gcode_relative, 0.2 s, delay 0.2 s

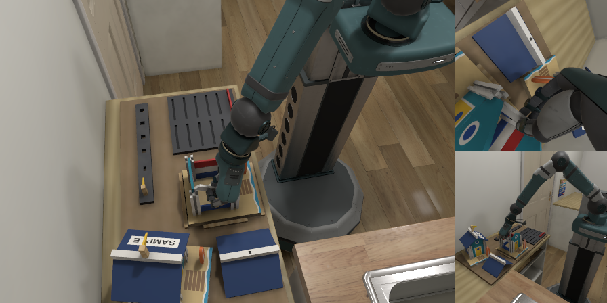R 335 -495 1011, -40 -35 -85, 92 -17 -36, 4, tips 16 36 124, 21 54 126, 5 54 125. Base. Camera 716 -542 1741, -54 11 -83, 19 98 1

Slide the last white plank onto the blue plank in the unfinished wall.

G91 G1 X-0.1 Y-0.8 Z14.6 A0.0 B0.0 C0.0 S0.0
